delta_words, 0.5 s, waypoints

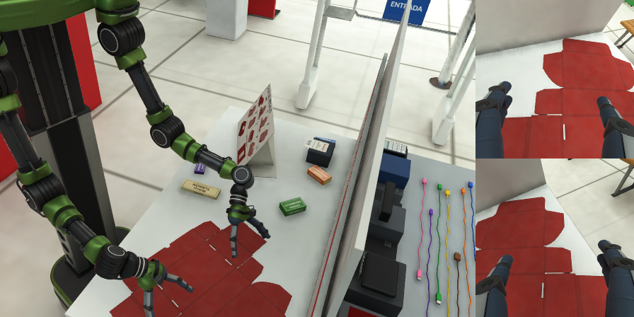R -138 1130 628, 54 74 -40, -67 8 -74, 126, tips 0 -75 146, 12 74 147, -12 74 147. L 108 1130 869, 39 74 -55, -76 -8 -65, 126, tips 0 75 145, 12 -74 147, -12 -74 147. Base. Camera 1261, 4 65 76, 100 -6 0

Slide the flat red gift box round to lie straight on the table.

R right 1 down 49t500500500i500500500m500500500 L right 1 down 50t500499500i500500500m500500500 B500500500
